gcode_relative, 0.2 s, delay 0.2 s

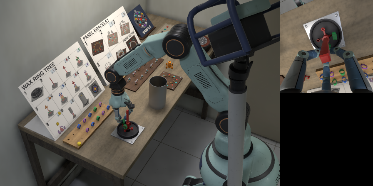R 448 16 62, -12 6 -99, 81 58 -6, 15, tips 0 -15 147, 13 8 147, -13 8 147. Base. Camera -63 1022 1186, 29 -70 -65, -92 -39 1

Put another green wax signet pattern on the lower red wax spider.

G91 G1 X-0.3 Y-4.1 Z0.3 A0.1 B0.4 C1.1 S8.4
M100 (thumb) 0.0 2.0 0.8
M100 (index) -1.2 -0.4 0.8
M100 (middle) 1.0 -0.5 0.8
